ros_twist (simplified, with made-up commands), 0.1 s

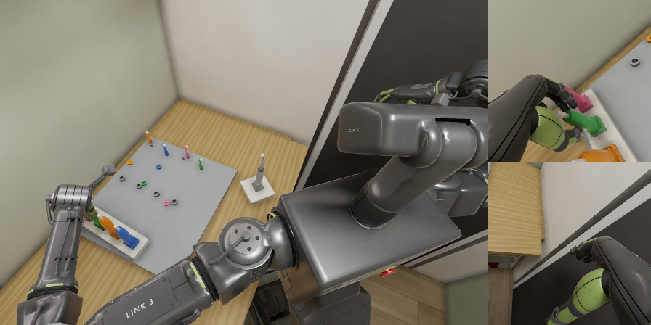R 284 -317 351, 1 0 -100, 96 29 0, 96, tips 15 -12 123, 21 106 124, 4 106 125, -13 107 122, -28 104 102. L 345 595 158, -1 0 -100, -76 -66 1, 29, tips 15 -25 124, 24 -68 125, 6 -69 126, -10 -40 66, -21 -39 60. Base. Camera -83 285 848, 54 -22 -81, -31 -95 5

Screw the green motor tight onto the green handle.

right_twist: {linear: {x: 0.000, y: 0.000, z: 0.000}, angular: {x: 0.00, y: 0.00, z: 0.00}}
right_gripper: {position: 0.096}
right_thumb: {thumb_x: 0.000, thumb_y: 0.000, thumb_z: 0.000}
right_index: {index_x: 0.000, index_y: 0.000, index_z: 0.000}
right_middle: {middle_x: 0.000, middle_y: 0.000, middle_z: 0.000}
right_ring: {ring_x: 0.000, ring_y: 0.000, ring_z: 0.000}
right_little: {little_x: 0.000, little_y: 0.000, little_z: 0.000}
left_twist: {linear: {x: -0.001, y: 0.007, z: 0.001}, angular: {x: 0.02, y: 0.04, z: 1.83}}
left_gripper: {position: 0.029}
left_thumb: {thumb_x: 0.000, thumb_y: 0.000, thumb_z: 0.000}
left_index: {index_x: 0.000, index_y: 0.000, index_z: 0.000}
left_middle: {middle_x: 0.000, middle_y: 0.000, middle_z: 0.000}
left_ring: {ring_x: 0.000, ring_y: 0.000, ring_z: 0.000}
left_little: {little_x: 0.000, little_y: 0.000, little_z: 0.000}
cmd_vel: {linear: {x: 0.000, y: 0.000}, angular: {z: 0.00}}
